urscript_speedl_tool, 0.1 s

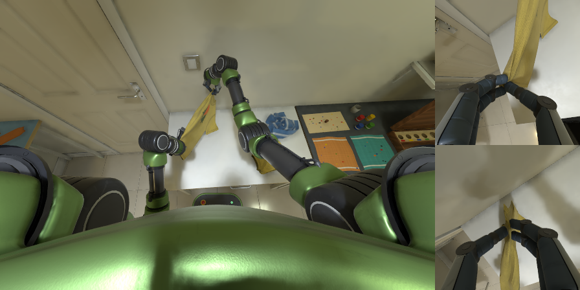R -32 655 640, -4 99 16, 91 10 -39, 0, tips 0 -7 141, 12 10 145, -12 10 145. L -204 656 304, -23 82 53, 84 44 -32, 0, tips 0 4 141, 12 -8 145, -12 -8 145. Base. Head 0 66. Camera 1724, 0 91 40, 100 0 0

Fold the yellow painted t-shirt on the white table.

speedl(in_tool([0.036, 0.040, -0.029, 0.05, 0.07, 0.26]), a=5) # right
rq_move(255) # right
set_thumb([0.000, 0.000, 0.000]) # right
set_index([0.000, 0.000, 0.000]) # right
set_middle([0.000, 0.000, 0.000]) # right
speedl(in_tool([0.034, -0.094, 0.043, 0.24, 0.31, 0.31]), a=5) # left
rq_move(255) # left
set_thumb([0.000, 0.000, 0.000]) # left
set_index([0.000, 0.000, 0.000]) # left
set_middle([0.000, 0.000, 0.000]) # left
set_base([0.000, 0.000, 0.00])
set_head([0.00, 0.00])
